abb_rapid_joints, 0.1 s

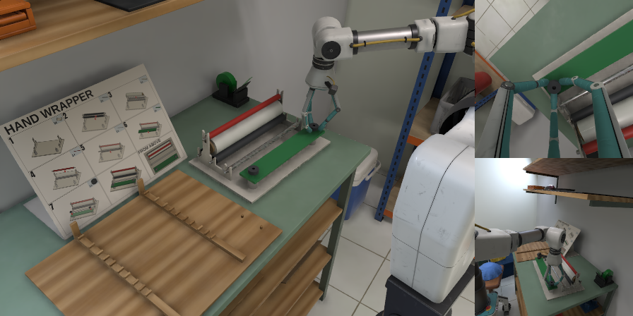R joints 87 67 -95 109 85 -82 12, 533 -384 913, 0 0 -100, 86 52 0, 24, tips 0 -18 199, 17 9 199, -15 9 199. Torso joints 390. Base. Camera -79 510 1616, 57 -54 -62, -68 -73 1
MoveAbsJ [86.6,66.9,-95.5,109.3,84.7,-81.6,11.8], vmax, fine, tool0;
g_MoveTo 23.9;
Set_thumb [0.0,-18.1,198.6];
Set_index [16.9,9.0,198.7];
Set_middle [-15.3,9.1,198.6];
Set_torso [390.1];
Set_base [0.0,0.0,0.0];

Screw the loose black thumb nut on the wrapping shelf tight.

MoveAbsJ [86.5,66.9,-95.1,109.1,85.3,-81.8,48.1], vmax, fine, tool0;
g_MoveTo 9.4;
Set_thumb [0.0,-1.5,193.6];
Set_index [-3.9,-2.3,190.7];
Set_middle [3.8,-3.6,190.6];
Set_base [0.0,0.1,0.0];
